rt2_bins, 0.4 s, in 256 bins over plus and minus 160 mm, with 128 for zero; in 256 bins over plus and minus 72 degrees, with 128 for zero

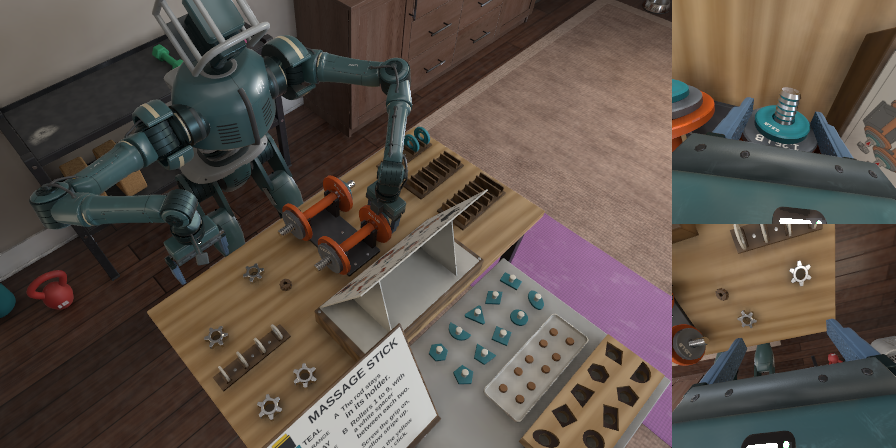R 389 -335 248, -2 0 -100, 0 -100 0, 110. L 497 166 75, -9 0 -100, 100 -1 -9, 80. Base. Camera 1085 -508 1216, -46 39 -79, 67 74 -3

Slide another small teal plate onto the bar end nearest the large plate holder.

0 128 128 128 128 128 128 0 123 156 155 126 129 112 63 128 128 128
